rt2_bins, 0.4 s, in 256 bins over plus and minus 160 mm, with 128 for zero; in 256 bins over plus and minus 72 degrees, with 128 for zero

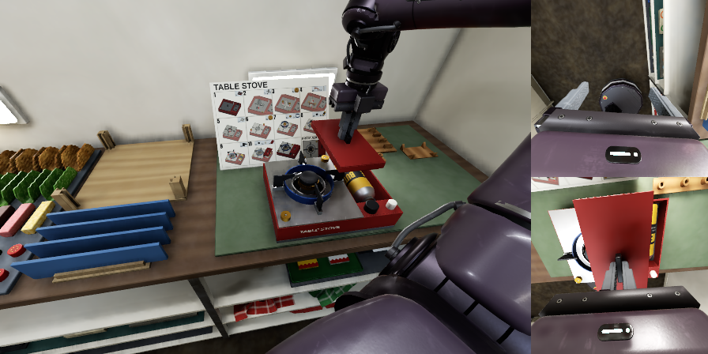R 386 -494 245, 0 1 -100, -46 -89 -1, 9. L 354 447 163, 0 0 -100, 71 -71 0, 110. Base. Head -36 43. Camera 121 -49 540, 59 -43 -68, -59 -81 0

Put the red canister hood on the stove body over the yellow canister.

0 106 73 100 128 128 128 254 128 128 128 128 128 128 0 128 128 128 128 128
